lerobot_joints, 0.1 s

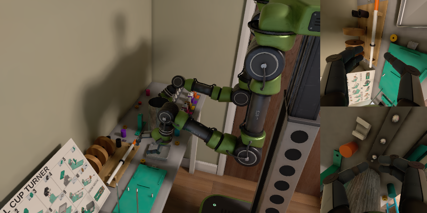R joints 2 -1 99 26 -61 143, 537 -189 843, 7 5 -100, -86 -50 -8, 19, tips 0 -19 130, 12 17 131, -12 17 131. L joints -3 -8 119 0 -106 3, 507 202 929, 71 0 -71, -71 0 -71, 47, tips 0 33 145, 12 -31 147, -12 -31 147. Torso joints 684. Base. Camera 157 1104 1751, 25 -81 -53, -95 -30 2
{"right_j1.pos": 2.1, "right_j2.pos": -0.5, "right_j3.pos": 98.6, "right_j4.pos": 25.8, "right_j5.pos": -60.6, "right_j6.pos": 142.8, "right_grip.pos": 15, "right_thumb_x.pos": 0.0, "right_thumb_y.pos": -18.9, "right_thumb_z.pos": 129.7, "right_index_x.pos": 11.5, "right_index_y.pos": 17.5, "right_index_z.pos": 131.0, "right_middle_x.pos": -11.5, "right_middle_y.pos": 17.0, "right_middle_z.pos": 130.6, "left_j1.pos": -3.4, "left_j2.pos": -8.2, "left_j3.pos": 119.3, "left_j4.pos": -0.3, "left_j5.pos": -105.9, "left_j6.pos": 3.3, "left_grip.pos": 37, "left_thumb_x.pos": 0.0, "left_thumb_y.pos": 32.8, "left_thumb_z.pos": 145.3, "left_index_x.pos": 11.5, "left_index_y.pos": -31.5, "left_index_z.pos": 146.6, "left_middle_x.pos": -11.5, "left_middle_y.pos": -31.5, "left_middle_z.pos": 146.6, "t1.pos": 683.5, "forward.pos": 0.0, "left.pos": 0.0, "turn_left.pos": 0.0}

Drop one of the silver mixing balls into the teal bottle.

{"right_j1.pos": 2.5, "right_j2.pos": -0.3, "right_j3.pos": 97.2, "right_j4.pos": 26.1, "right_j5.pos": -59.7, "right_j6.pos": 142.0, "right_grip.pos": 15, "right_thumb_x.pos": 0.0, "right_thumb_y.pos": -19.2, "right_thumb_z.pos": 130.1, "right_index_x.pos": 11.5, "right_index_y.pos": 17.8, "right_index_z.pos": 131.2, "right_middle_x.pos": -11.5, "right_middle_y.pos": 16.8, "right_middle_z.pos": 130.5, "left_j1.pos": -3.4, "left_j2.pos": -8.2, "left_j3.pos": 119.3, "left_j4.pos": -0.3, "left_j5.pos": -105.9, "left_j6.pos": 3.3, "left_grip.pos": 38, "left_thumb_x.pos": 0.0, "left_thumb_y.pos": 33.1, "left_thumb_z.pos": 145.4, "left_index_x.pos": 11.5, "left_index_y.pos": -32.1, "left_index_z.pos": 146.2, "left_middle_x.pos": -11.5, "left_middle_y.pos": -32.1, "left_middle_z.pos": 146.2, "t1.pos": 683.5, "forward.pos": 0.0, "left.pos": 0.0, "turn_left.pos": 0.0}
